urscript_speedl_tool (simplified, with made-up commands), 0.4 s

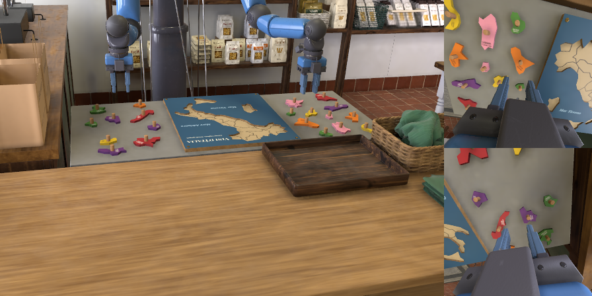R -342 602 1695, 0 100 0, -98 0 -18, 37. L 345 601 1745, 1 100 0, -96 1 -27, 37. Base. Camera 719, 2 44 90, 100 -4 0

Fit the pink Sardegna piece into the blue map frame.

right: speedl(in_tool([0.000, 0.000, 0.000, 0.00, 0.00, 0.00]), a=5)
right: rq_move(153)
left: speedl(in_tool([0.000, 0.000, 0.000, 0.00, 0.00, 0.00]), a=5)
left: rq_move(153)
set_base([0.138, 0.142, -0.004])
